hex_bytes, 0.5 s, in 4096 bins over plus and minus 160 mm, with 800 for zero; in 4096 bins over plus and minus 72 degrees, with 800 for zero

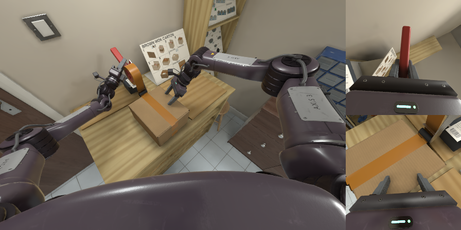R -25 504 459, -58 81 -13, -22 0 97, 75. L -281 386 627, 35 -27 90, 35 -85 -39, 22. Base. Head -6 56. Camera 1454, 0 83 56, 100 0 0

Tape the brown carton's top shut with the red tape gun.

80080080080080080051773C67578D81B8057D4FF6800800800800800
